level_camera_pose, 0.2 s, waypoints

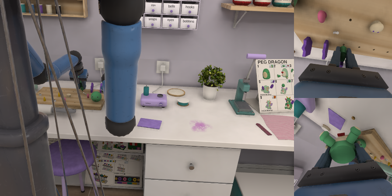R -169 502 1191, -11 54 83, -65 60 -47, 72. L -369 568 1367, 2 91 42, -100 0 5, 21. Base. Camera 626, 1 42 91, 100 -4 0
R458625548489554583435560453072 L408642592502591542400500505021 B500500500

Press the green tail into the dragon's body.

R458625548489554584435560453062 L409636590504592540400504502000
